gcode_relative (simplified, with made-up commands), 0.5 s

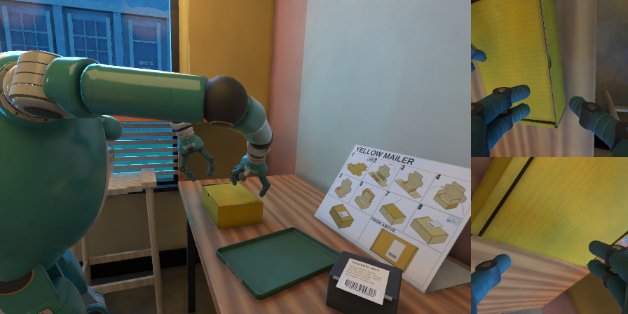R 580 -97 114, 20 53 -82, -58 74 34, 85, tips 0 -52 146, 12 50 147, -12 51 147. L 446 18 145, 33 -10 -94, -88 34 -34, 42, tips 0 30 145, 12 -29 147, -12 -29 147. Base. Camera 83 -851 401, 49 85 -20, 87 -50 3

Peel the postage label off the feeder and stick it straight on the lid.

T1 G91 G1 X-30.7 Y-109.9 Z14.0 A6.8 B2.7 C-11.2 S52.9
T1 M100 (thumb) 0.0 7.3 0.1
T1 M100 (index) 0.0 -17.2 0.0
T1 M100 (middle) 0.0 -17.4 0.0
T2 G91 G1 X12.2 Y11.8 Z4.1 A1.6 B0.1 C-20.4 S100.3
T2 M100 (thumb) 0.0 19.4 0.2
T2 M100 (index) 0.0 -19.9 0.3
T2 M100 (middle) 0.0 -20.0 0.3
